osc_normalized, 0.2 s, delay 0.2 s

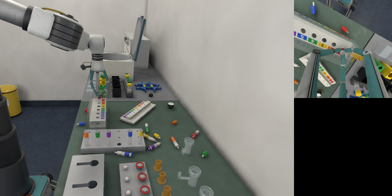R 438 217 95, 2 0 -100, 0 100 0, 9, tips 0 -12 198, 8 5 198, -10 5 198. Base. Camera 569 -812 541, 13 91 -40, 99 -11 8

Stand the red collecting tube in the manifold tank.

[0.001, 0.003, 0.024, 0.000, 0.000, 0.000, 0.87, 0.000, -0.039, 0.006, 0.045, 0.025, 0.012, -0.054, 0.039, 0.013, 0.000, 0.000, 0.000]
